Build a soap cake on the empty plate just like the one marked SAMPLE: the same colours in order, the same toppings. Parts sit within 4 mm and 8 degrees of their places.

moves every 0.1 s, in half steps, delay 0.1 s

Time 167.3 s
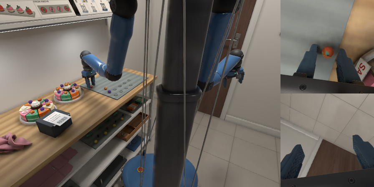C530 R660628503528593523404529499094e583595443 L409644525500600500449500414038e463591467

hold
L500500500
hold
hold
L500500500500500500495
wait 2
L500478500
L500454500
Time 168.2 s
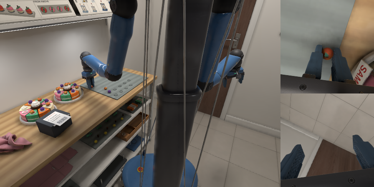C530 R660628503528593523404529499094e583595443 L408645525500600500449500414021e463591467

L500438500501500502500
L500432500502500504500
L500430500504500503500
L499432498505500504500
L488444491507500508500
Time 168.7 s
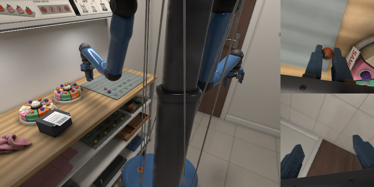C530 R660628503528593523404529499094e583595443 L408629525498600502449501414021e462590467

L475458479508500510500
L455470463507500508500
L436478449503500505500
L418484433499500503500
L408490423496500502500
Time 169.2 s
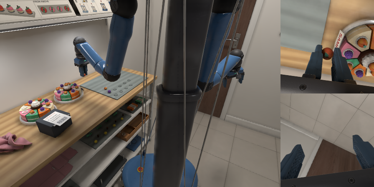C530 R660628503528593523404529499094e583595443 L399618517491599508449503414021e460590465

L406494419495500503500
L407496414495500503500
L411498412496500500500
L413502408495498498500
L415504407494498497500
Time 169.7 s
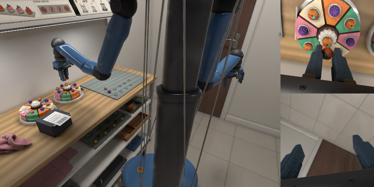C530 R660628503528593523404529499094e583595443 L374616495491599505449500414021e447587461

L419506405495500496500
L421508402496500497500
L425510400496500497500
L430512397497500495500
L435512397497500495500
